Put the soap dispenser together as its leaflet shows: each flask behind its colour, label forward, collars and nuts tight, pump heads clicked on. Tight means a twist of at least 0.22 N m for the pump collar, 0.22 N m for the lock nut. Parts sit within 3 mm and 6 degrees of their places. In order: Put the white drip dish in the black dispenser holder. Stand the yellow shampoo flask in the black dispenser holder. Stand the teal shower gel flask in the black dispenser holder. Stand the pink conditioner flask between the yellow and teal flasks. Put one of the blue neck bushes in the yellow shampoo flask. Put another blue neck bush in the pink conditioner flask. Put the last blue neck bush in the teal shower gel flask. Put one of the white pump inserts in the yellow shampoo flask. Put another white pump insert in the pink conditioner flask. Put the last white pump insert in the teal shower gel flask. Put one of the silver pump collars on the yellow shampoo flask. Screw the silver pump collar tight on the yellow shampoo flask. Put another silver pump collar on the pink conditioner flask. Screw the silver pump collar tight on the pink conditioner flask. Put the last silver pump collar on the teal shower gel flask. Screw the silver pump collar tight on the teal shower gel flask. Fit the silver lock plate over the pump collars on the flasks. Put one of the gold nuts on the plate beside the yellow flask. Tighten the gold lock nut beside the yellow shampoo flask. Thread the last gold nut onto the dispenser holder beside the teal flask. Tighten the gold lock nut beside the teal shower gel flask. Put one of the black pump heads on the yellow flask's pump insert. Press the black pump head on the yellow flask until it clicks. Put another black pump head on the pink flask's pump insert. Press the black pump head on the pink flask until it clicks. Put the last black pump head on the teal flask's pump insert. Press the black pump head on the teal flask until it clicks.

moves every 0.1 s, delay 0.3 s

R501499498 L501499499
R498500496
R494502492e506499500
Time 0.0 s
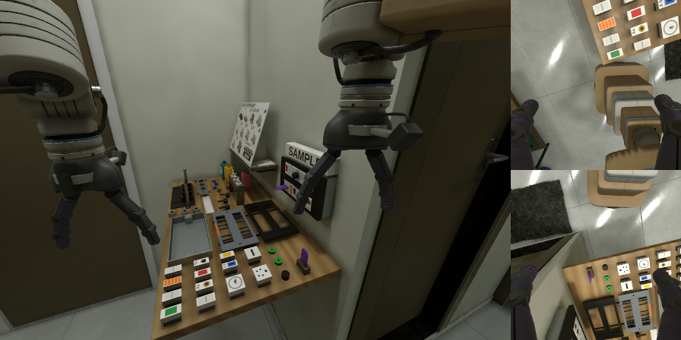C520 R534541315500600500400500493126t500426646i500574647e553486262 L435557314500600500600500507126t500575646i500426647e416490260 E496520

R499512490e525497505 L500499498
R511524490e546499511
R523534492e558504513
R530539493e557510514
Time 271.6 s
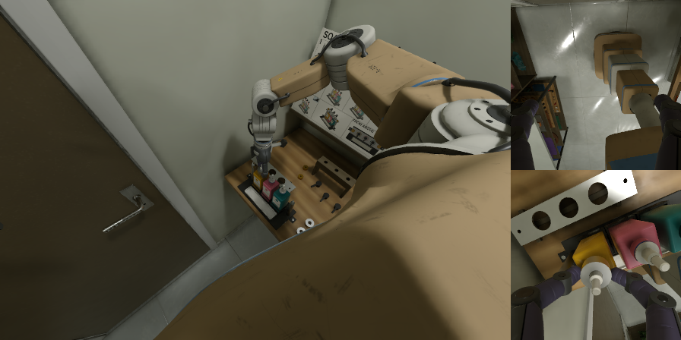C555 R505649352500600500525500403029t500477646i500522646e548546349 L403556254512598486577500564126t500575646i500426647e400483208 E460555

R500499499500549500500i500483494
R500499498500549500500
R500498498500550500500
R500498499500550500500e500505499
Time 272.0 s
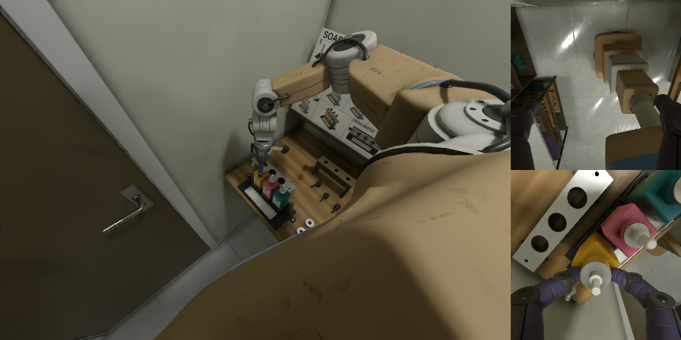C555 R505649353500600500467500405028t500478646i500522646e550549348 L403556254512598486577500564126t500575646i500426647e400483208 E460555

R501498499500549500500
R501499498500550500500
R500499498500549500500
R500498498500549500500
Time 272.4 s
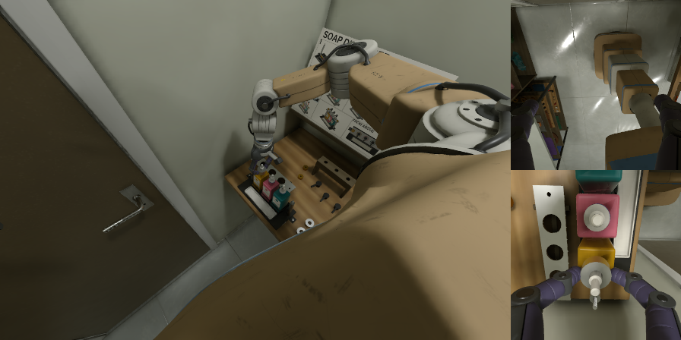C555 R505649352500600500411500453028t500478646i500522646e551552348 L403556254512598486577500564126t500575646i500426647e400483208 E460555

R500498499500551500500e499505499
R500498499500538500500
R500498498500519500500
hold
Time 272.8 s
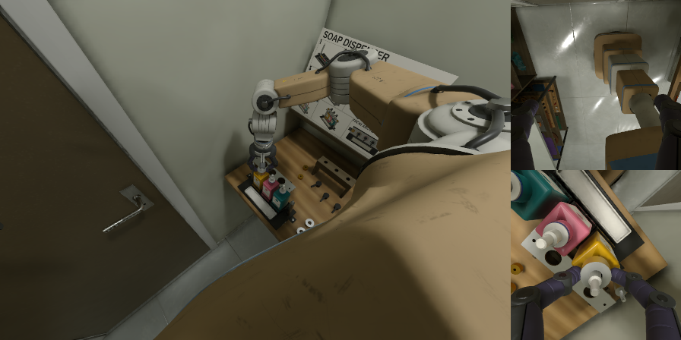C555 R505649352500600500401500516028t500478646i500522646e552555347 L403556254512598486577500564126t500575646i500426647e400483208 E460555

hold
Rt500509498i500487496
R500498499500494500500t500503499i500495499
R500498499500474500500t500499500i500501500
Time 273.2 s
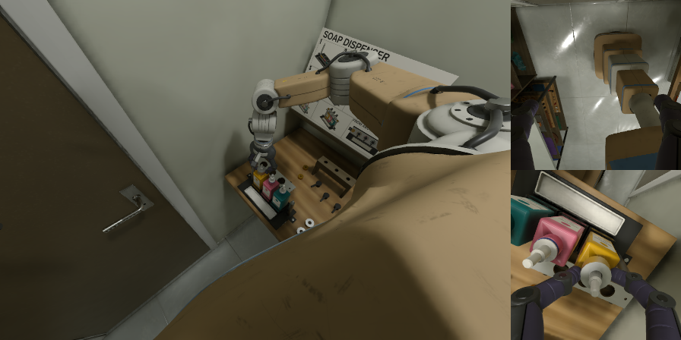C555 R505649352500600500409500541028t500478646i500522646e552555347 L403556254512598486577500564126t500575646i500426647e400483208 E460555

R500498498500453500500t500497500i500503500
R500498498501442500500i500503500e493492502
R500499498501440500500
R500499499500441500500
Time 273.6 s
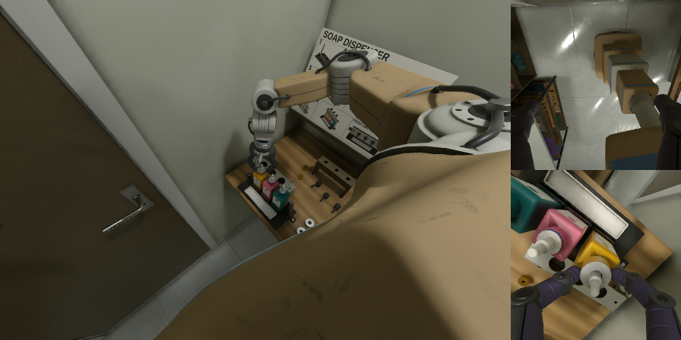C555 R505649352500600500401500516031t500476646i500523647e552555347 L403556254512598486577500564126t500575646i500426647e400483208 E460555

R500498499500441500500t500499500i500501500
R500498499501442500500i500501500e492489502
R501499498500441500500
R500498498500442500500i500501500
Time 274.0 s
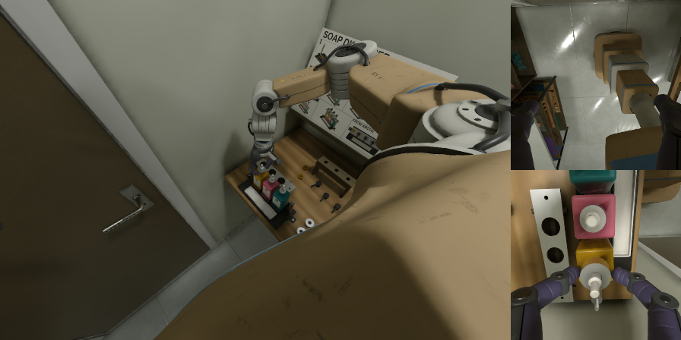C555 R505649353500600500426500433035t500474646i500525647e551552348 L403556254512598486577500564126t500575646i500426647e400483208 E460555

R500498498500445500500
R500498499501466500500
R501498499501487500500
hold
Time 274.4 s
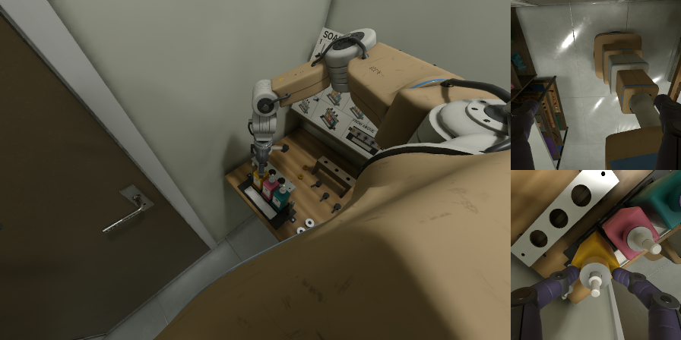C555 R505649352500600500503500400036t500473646i500526647e549548348 L403556254512598486577500564126t500575646i500426647e400483208 E460555

hold
Rt500505500i500495500
hold
Rt500505500i500495500
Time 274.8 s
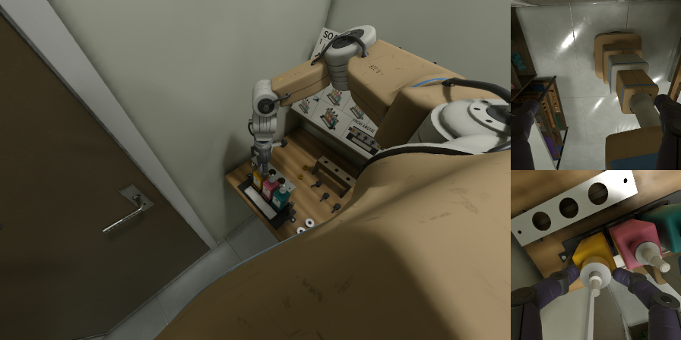C555 R505649352500600500524501403037t500473646i500526647e549547349 L403556254512598486577500564126t500575646i500426647e400483208 E460555

Rt500501500i500499500
Rt500505498i500492497
Rt500509497i500485495
R500499499500504500500t500513495i500481493
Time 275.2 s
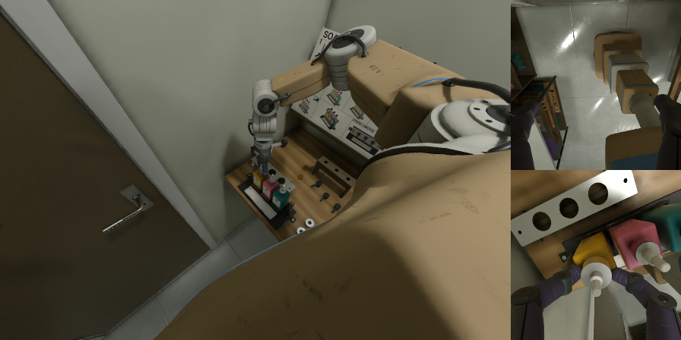C555 R505649352500600501524501403030t500477646i500524647e549547349 L403556254512598486577500564126t500575646i500426647e400483208 E460555

R500499499500525500500t500512496
R500498499500547500500t500512496
R500498499500558500500
R500499498500559500500e500506499
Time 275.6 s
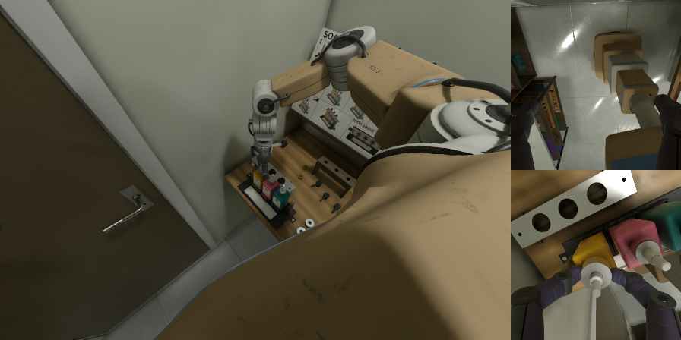C555 R505649353500600500509500400028t500478646i500522646e549547348 L403556254512598486577500564126t500575646i500426647e400483208 E460555

R501499498500560500500
R500498498500559500500
R500498499500560501500
R500499499500559501500
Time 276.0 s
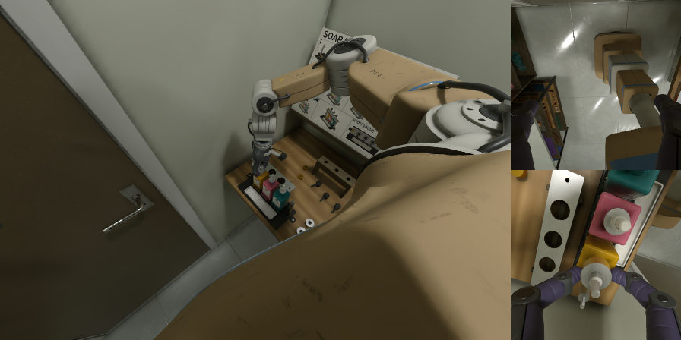C555 R505649353500600500429500429028t500478646i500522646e550551348 L403556254512598486577500564126t500575646i500426647e400483208 E460555

R501499499500560500500
R500498498500557500500e498504499
R500498498500536500500
R500498498500512500500
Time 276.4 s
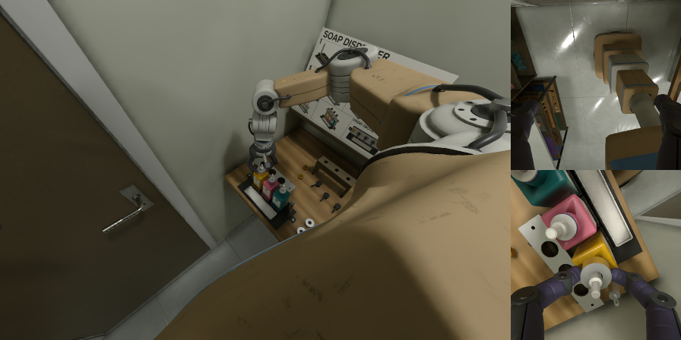C555 R505649353499600500400499499028t500478646i500522646e552554347 L403556254512598486577500564126t500575646i500426647e400483208 E460555

hold
hold
R500498499500499500500t500509497i500487496
R500498499500494500500t500503499i500495499
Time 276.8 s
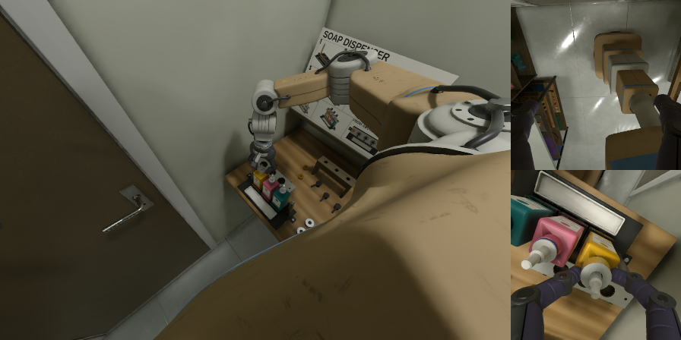C555 R505649352500600500409500542028t500478646i500522646e552555347 L403556254512598486577500564126t500575646i500426647e400483208 E460555

R500498499500473500500t500499500i500501500
R500498498500452500500t500497500i500503500
R500498498500443500500t500497500i500503500
R501499498500441500500
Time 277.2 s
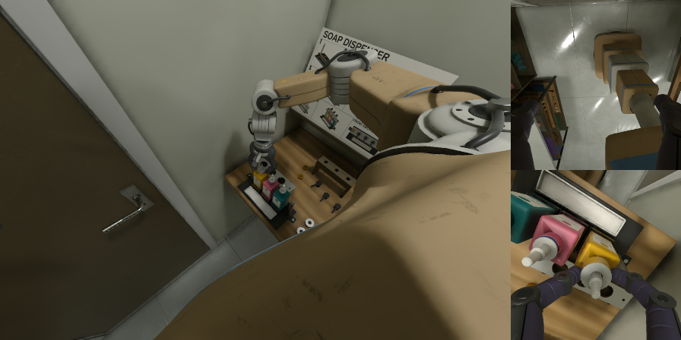C555 R505649353500600500406500534029t500477646i500522646e552555347 L403556254512598486577500564126t500575646i500426647e400483208 E460555

R500499499500440500500
R500498499500440500500t500499500e492489502
R500498499500441500500i500501500
R501498499501441500500
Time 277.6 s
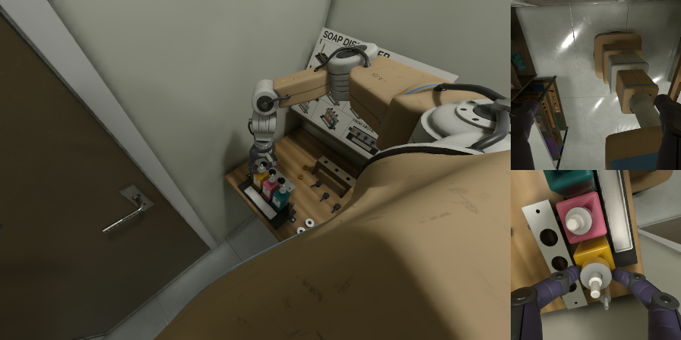C555 R505649352500600500419500442035t500474646i500525646e551552348 L403556254512598486577500564126t500575646i500426647e400483208 E460555

R501498498500442500500
R500498498500446500500
R500499499500464500500
hold
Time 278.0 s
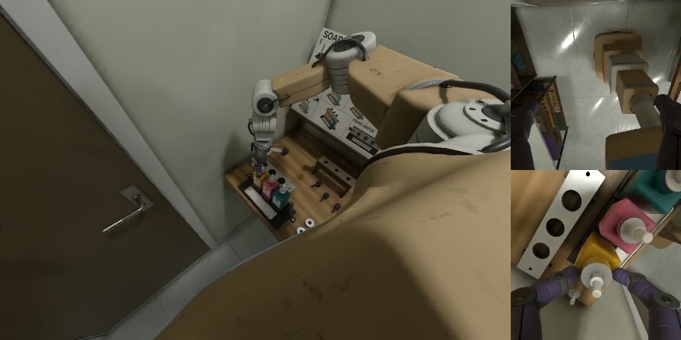C555 R505649353500600500482500402036t500473646i500526646e549549348 L403556254512598486577500564126t500575646i500426647e400483208 E460555

hold
hold
Rt500504500i500495500
hold
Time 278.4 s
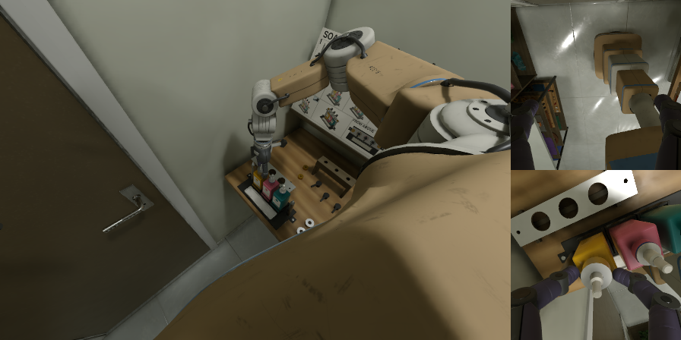C555 R505649353500600499524499403037t500473646i500526647e548547348 L403556254512598486577500564126t500575646i500426647e400483208 E460555

R500498498t500504500
Ri500499500
Rt500504499i500493498
Rt500509497i500487495
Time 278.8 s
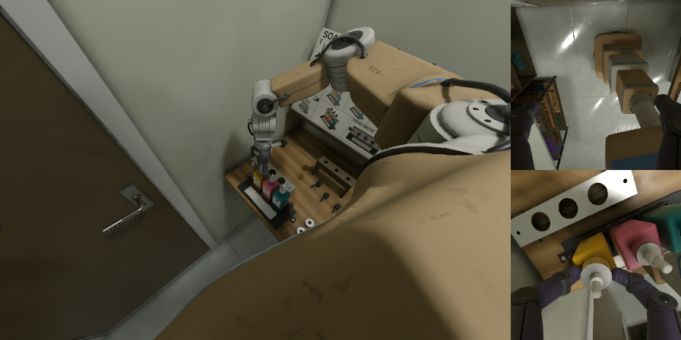C555 R505649353500600500524499403031t500476646i500524647e548547348 L403556254512598486577500564126t500575646i500426647e400483208 E460555

Rt500512496i500481493
Ri500483494
R501498498501513500500t500512496i500483494
R501498498501537500500
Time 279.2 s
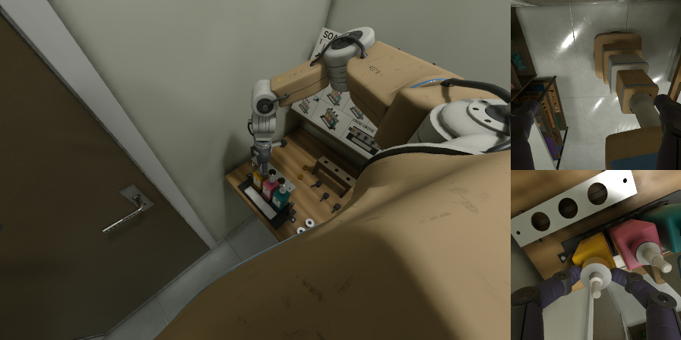C555 R505649352500600500524499403029t500477646i500522646e548547348 L403556254512598486577500564126t500575646i500426647e400483208 E460555

R500498499500554500500e500506499
R500499499500558500500
R500499498500560500500
R501498499500559500500
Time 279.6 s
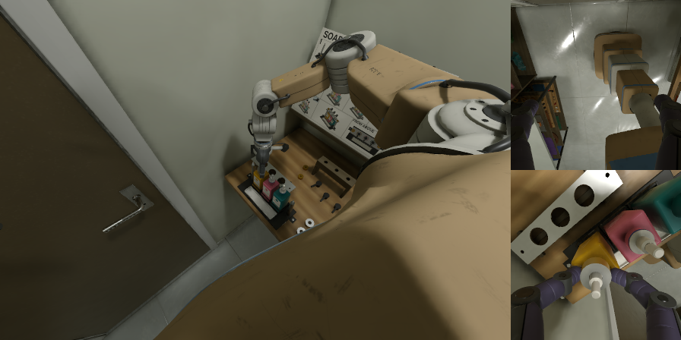C555 R505649352500600500478500403028t500477646i500522646e549549348 L403556254512598486577500564126t500575646i500426647e400483208 E460555

R500498499500561500500
R500499498500559500500e498506499
R500499498500559500500
R500498499500559500500
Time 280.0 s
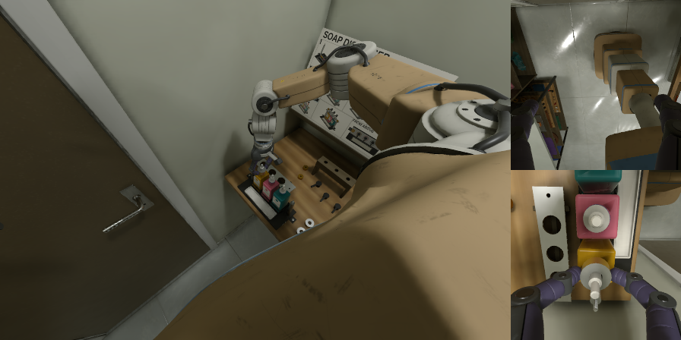C555 R505649352500600500415500447028t500477646i500522646e551552348 L403556254512598486577500564126t500575646i500426647e400483208 E460555

R501498499500546500500
R500498499500522500500
hold
R500498498
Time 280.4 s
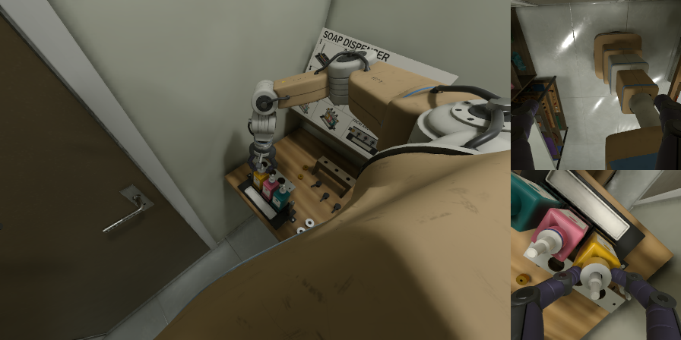C555 R505649352500600499405500531028t500477646i500522646e552555347 L403556254512598486577500564126t500575646i500426647e400483208 E460555

hold
Rt500506498i500491498
R500498499500499500500t500500499i500499500
R500498499500485500500t500498500i500502500
